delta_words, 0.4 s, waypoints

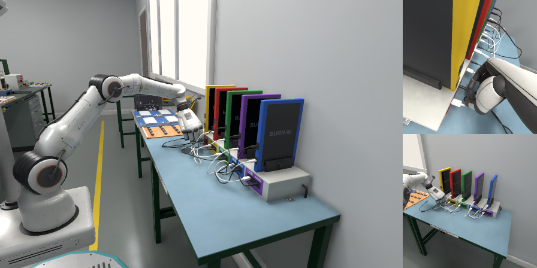R -1 417 1147, 23 95 23, 36 13 -92, 0, tips 21 56 155, 26 74 158, 10 64 89, -15 62 79, -31 60 72. Base. Camera 452, 1 30 95, 100 -2 0

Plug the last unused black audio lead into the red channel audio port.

R right 2 up 2 near 1 ccw 1t503494499i499508498m499500511r500496512l502495509 B501500500
